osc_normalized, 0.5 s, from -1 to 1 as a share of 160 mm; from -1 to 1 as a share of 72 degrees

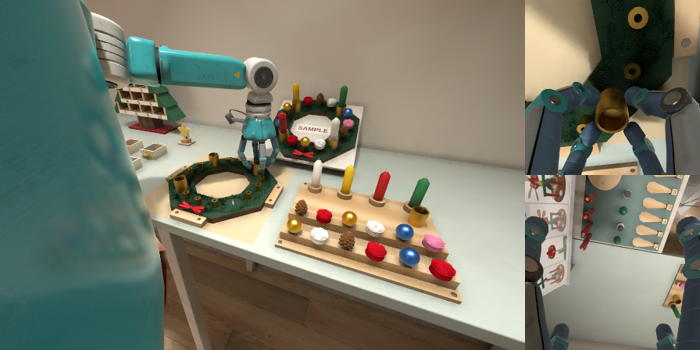R 521 -255 406, 0 0 -100, 0 100 0, 126, tips 0 -73 123, 72 0 123, 0 72 123, -72 0 123. L 404 516 38, -1 0 -100, 35 94 0, 33, tips 0 23 123, 23 0 123, 0 -23 123, -24 0 123. Base. Head 57 31. Camera 126 75 314, 47 72 -51, 83 -55 0

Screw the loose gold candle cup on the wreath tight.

[0.000, 0.000, 0.000, 0.000, 0.000, 0.000, -1.00, 0.000, 0.000, 0.000, 0.000, 0.000, 0.000, 0.000, 0.000, 0.000, 0.000, 0.000, 0.000, -0.004, 0.002, -0.002, 0.009, 0.003, 0.749, 0.46, 0.000, 0.000, 0.000, 0.000, 0.000, 0.000, 0.000, 0.000, 0.000, 0.000, 0.000, 0.000, 0.000, 0.000, 0.000, 0.000, 0.000]
